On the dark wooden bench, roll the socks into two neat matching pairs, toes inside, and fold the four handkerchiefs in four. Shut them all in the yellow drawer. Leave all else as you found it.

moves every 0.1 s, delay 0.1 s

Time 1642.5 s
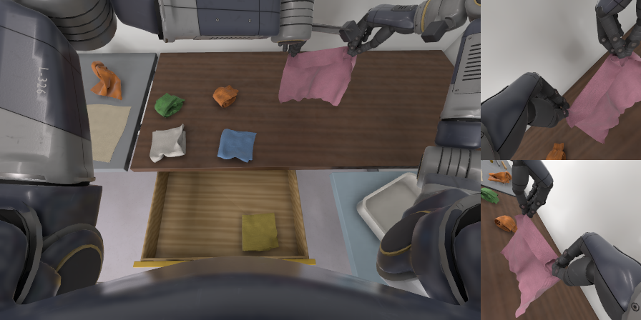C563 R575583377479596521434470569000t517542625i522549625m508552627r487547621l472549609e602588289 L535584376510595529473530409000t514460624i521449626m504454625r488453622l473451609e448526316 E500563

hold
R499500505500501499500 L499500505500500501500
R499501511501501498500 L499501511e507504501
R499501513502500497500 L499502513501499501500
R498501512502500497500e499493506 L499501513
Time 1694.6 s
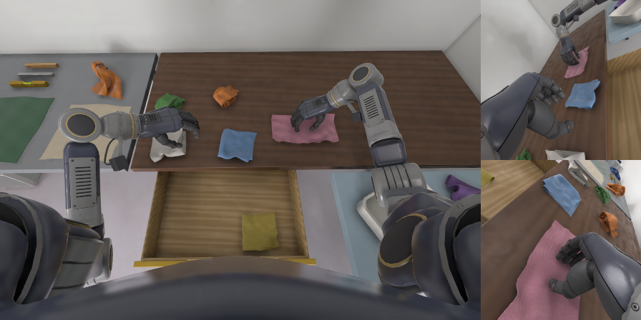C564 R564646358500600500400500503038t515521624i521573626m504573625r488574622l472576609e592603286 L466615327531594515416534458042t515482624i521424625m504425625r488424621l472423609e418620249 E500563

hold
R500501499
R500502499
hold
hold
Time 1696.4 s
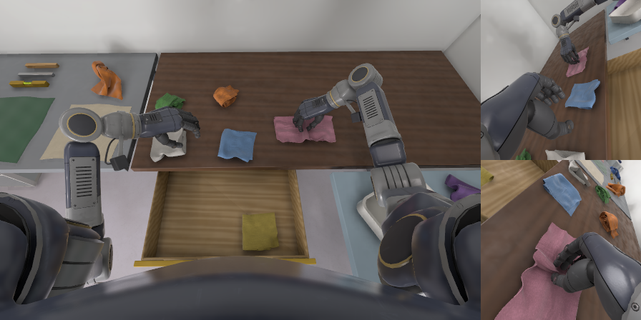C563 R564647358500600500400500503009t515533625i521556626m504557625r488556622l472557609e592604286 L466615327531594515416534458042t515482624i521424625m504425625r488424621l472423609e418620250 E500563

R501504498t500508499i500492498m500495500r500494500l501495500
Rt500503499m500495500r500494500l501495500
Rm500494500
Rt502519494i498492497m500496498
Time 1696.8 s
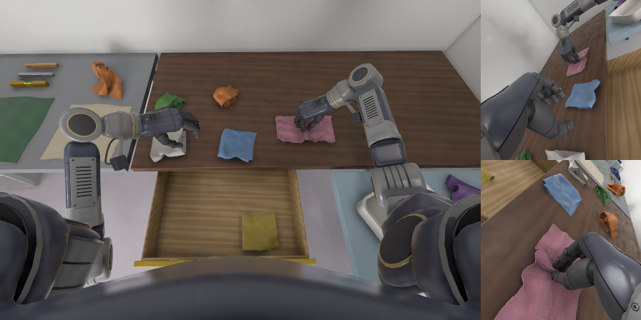C563 R564646358500600500400500503003t515534625i522550626m504553626r487548622l473551609e592604286 L466615327531594515416534458042t515482624i521424625m504425625r488424621l472423609e418620250 E500563

R501503499t504534486i498485493m501493495l500499500
Rt506544477i497478489m501490494
R500504499m501489494
hold
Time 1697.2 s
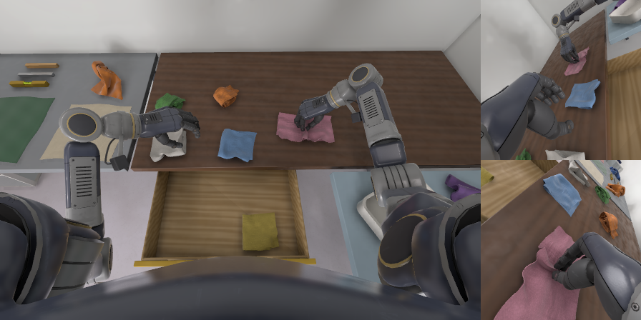C563 R564646358500600500400500503000t516537625i520551626m504553625r488547622l473549609e592604286 L466615327531594515416534458042t515482624i521424625m504425625r488424621l472423609e418620250 E500563

R500503498t505541477
hold
hold
R500504498
hold
hold
R500503498
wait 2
R500504498
hold
R500503498
hold
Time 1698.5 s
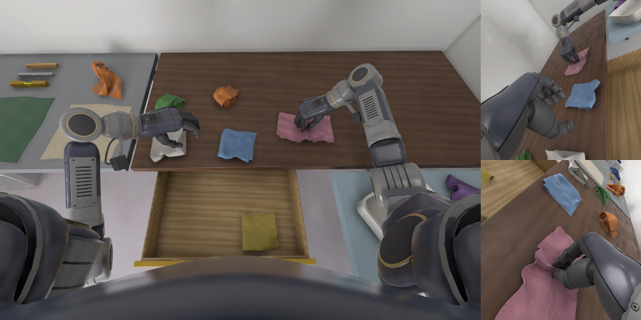C563 R564647358500600500400500503000t516538625i522551626m505553625r488547622l473549609e592604286 L466615327531594515416534458042t515482624i521424625m504425625r488424621l472423609e418620250 E500563

hold
R500504498
hold
R500503498
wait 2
R500500498
R500497498
R501493498
R501488499
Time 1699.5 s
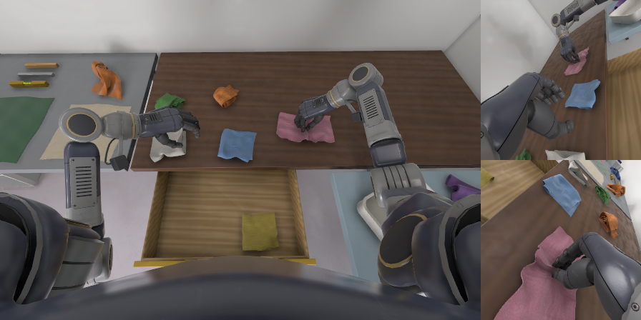C564 R564645357500600500400500503000t516538625i522552626m505552625r488547622l473549609e593603285 L466615327531594515416534458042t515482624i521424625m504425625r488424621l472423609e418620250 E500563

R500485499
R499484499500501500500
R500486499
R500488499
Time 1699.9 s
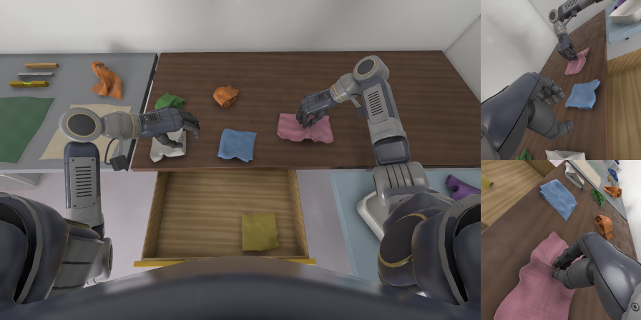C564 R564639357500600500400500504000t516538625i522552626m505552625r488547622l473549609e593602286 L466615327531594515416534458042t515482624i521424625m504425625r488424621l472423609e418620250 E500563

R500490499
R500492499
R500495499
hold
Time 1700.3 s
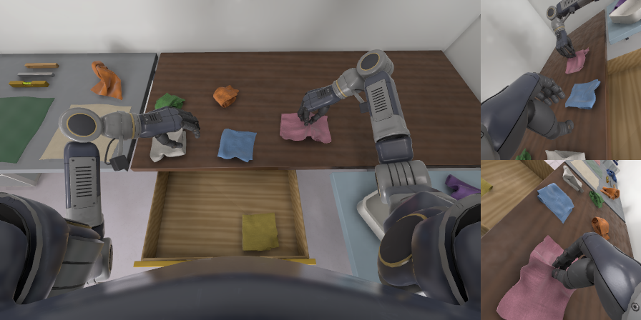C564 R564636357500600500400500504000t516538625i522552626m505552625r488547622l473549609e594602287 L466615327531594515416534458042t515482624i521424625m504425625r488424621l472423609e418620250 E500563

hold
hold
R500496499
R500492499
R500489499
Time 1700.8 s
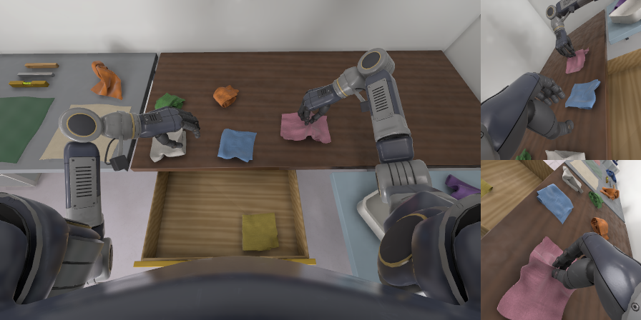C564 R564634357500600500400500504000t516538625i522552626m505552625r488547622l473549609e594601287 L466615327531594515416534458042t515482624i521424625m504425625r488424621l472423609e418620249 E500563

R499487498
R499485499
R499484499
R499482498500499501500
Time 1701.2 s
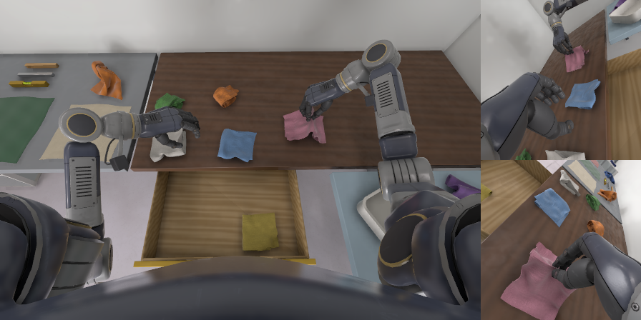C564 R564628357500600500400500504000t516538625i522552626m505552625r488547622l473549609e595599288 L466615327531594515416534458042t515482624i521424625m504425625r488424621l472423609e418620250 E500563

R498480498
R498480499
R497480498
R495482495e504493503
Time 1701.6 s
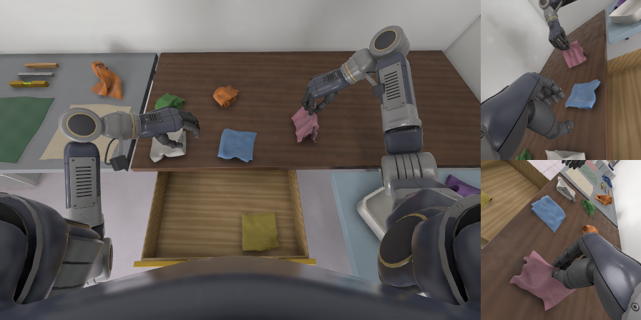C564 R563620357499600500400499503000t516538625i522552626m505552625r488547622l473549609e595597290 L466615327531594515416534458042t515482624i521424625m504425625r488424621l472423609e418620250 E500563

R494483493500499500500 Le496498500
R493485492
R492487491500499500500e503497500
R492490491e506496499
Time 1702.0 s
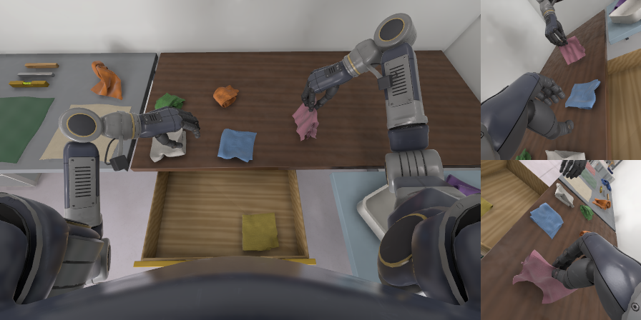C563 R554614355500600500400500500000t516538625i522552626m505552625r488547622l473549609e592596292 L461616326530594516417534456042t515482624i521424625m504425625r488424621l472423609e413621248 E500563

R493492491e506496498
R494493492e505497498
R495494494e505496499
R497496496
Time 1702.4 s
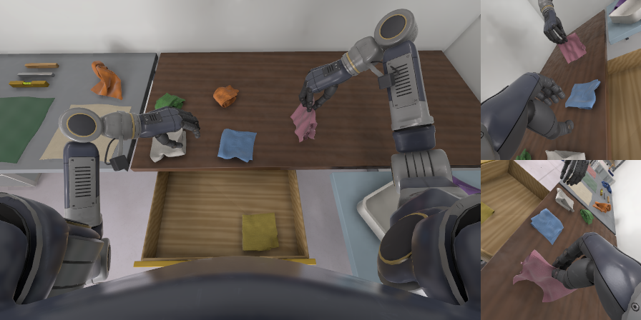C564 R557610351500600500400500501000t516538625i522552626m505552625r488547622l473549609e600594289 L466615327531594515416534458042t515482624i521424625m504425625r488424621l472423609e417620249 E500563

hold
hold
hold
hold
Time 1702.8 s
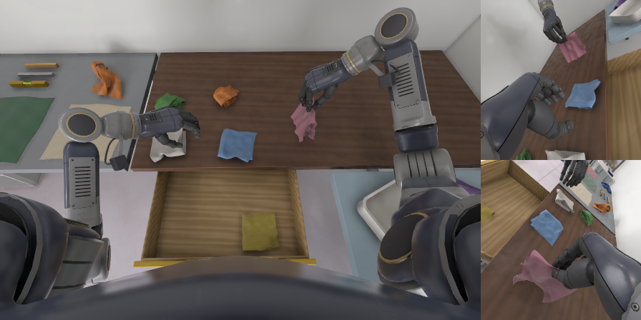C564 R557610351500600500400500501000t516538625i522552626m505552625r488547622l473549609e600594289 L466615327531594515416534458042t515482624i521424625m504425625r488424621l472423609e417620249 E500563

hold
R498499495 L499499498
R496499491e504500496
R496498489e508498494 L499500498500501500500
R496498489e507498494 L498500498
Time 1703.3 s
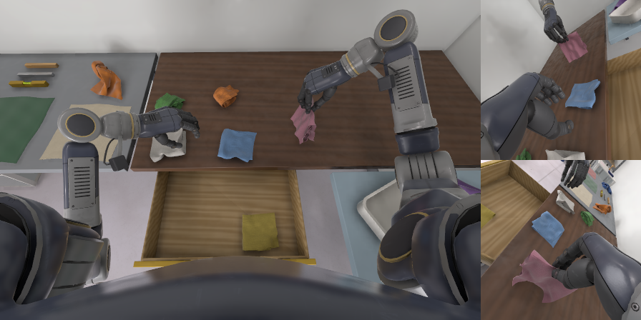C564 R556609348500600500400500501000t516538625i522552626m505552625r488547622l473549609e602594287 L466615326531594515416534459042t515482624i521424625m504425625r488424621l472423609e417620249 E500563

R496498488
R495499487 L498500498
R495499486 L497500497500501500500
R494498486e505501493 L497499497
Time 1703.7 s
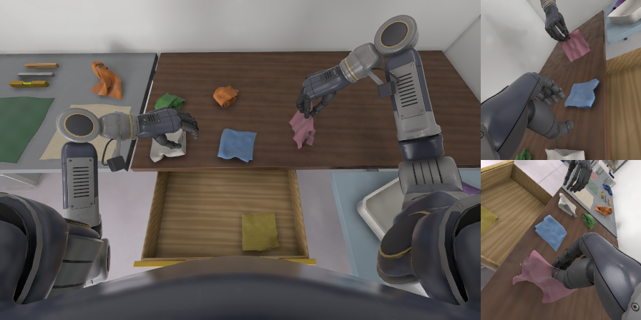C564 R553609343500600500400500501000t516538625i522552626m505552625r488547622l473549609e603596284 L465615326531594515415534459042t515482624i521424625m504425625r488424621l472423609e416620249 E500563

R494498485500499500500e510497492 L497499497
R494499483e507500492 L496499497
R493499481e502505491 L495500496500501500500
R492499480e500507491 L495500495
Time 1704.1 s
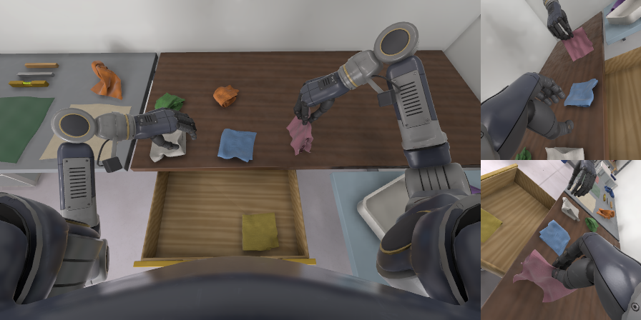C564 R550608336500600500400500501000t516538625i522552626m505552625r488547622l473549609e605596280 L463614325531594514415534460042t515482624i521424625m504425625r488424621l472423609e416619248 E500563

R492499479e501507491 L494500495500501500500
R491499479e504503490 L494499495500501500500
R490499478e508499489 L493499495500502500500
R490500476e506501488 L492500494
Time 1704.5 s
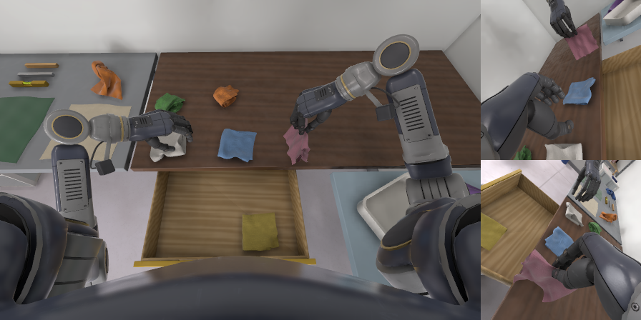C564 R546608327500600500400500501000t516538625i522552626m505552625r488547622l473549609e607597275 L461614323531594514414534462042t515482624i521424625m504425625r488424621l472423609e416619247 E500563

R490500474 L492500493500501500500
R489501472 L491500492500502500500
R487503469 L489501491
R486505468 L487502489500502500500
